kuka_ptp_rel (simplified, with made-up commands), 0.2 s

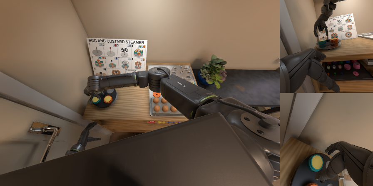R joints 64 -3 -89 77 42 -56 34, 469 198 94, 4 -4 -100, 59 81 -1, 66, tips 12 0 104, 20 79 105, 6 79 105, -8 34 56, -18 33 50. L joints -53 25 6 121 92 -18 -38, 265 218 8, 27 -57 -77, -96 -9 -27, 81, tips 13 10 103, 18 -89 104, 3 -90 105, -11 -90 102, -24 -88 86. Torso joints 798. Base. Head -15 60. Camera 116 -15 631, 48 -13 -87, -26 -97 0

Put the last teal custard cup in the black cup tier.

R: PTP_REL {A1 2.98, A2 6.28, A3 1.23, A4 6.29, A5 2.97, A6 -1.66, A7 0.02}
R: GRIP(69.5)
L: PTP_REL {A1 -0.10, A2 0.15, A3 -0.02, A4 0.22, A5 -0.37, A6 0.14, A7 0.49}
SET_torso({t1 -0.9})
